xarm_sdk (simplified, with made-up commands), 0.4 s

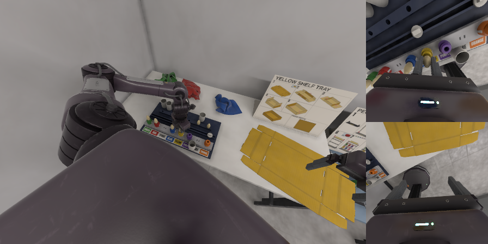R 452 -239 1140, 0 0 -100, 0 -100 0, 110. L 356 310 900, 0 0 -100, -16 -99 0, 20. Base. Head 44 57. Camera 106 50 1542, 39 38 -84, 69 -72 0
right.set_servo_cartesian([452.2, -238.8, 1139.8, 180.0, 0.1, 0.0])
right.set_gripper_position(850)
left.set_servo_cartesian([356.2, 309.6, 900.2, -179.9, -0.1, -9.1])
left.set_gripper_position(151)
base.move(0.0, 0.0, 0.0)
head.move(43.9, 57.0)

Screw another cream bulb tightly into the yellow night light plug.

right.set_servo_cartesian([452.2, -239.0, 1139.7, 180.0, 0.1, 0.0])
left.set_servo_cartesian([356.1, 309.8, 900.5, -180.0, 0.0, -31.4])
left.set_gripper_position(4)
base.move(0.0, 0.1, 0.0)
head.move(43.8, 57.0)
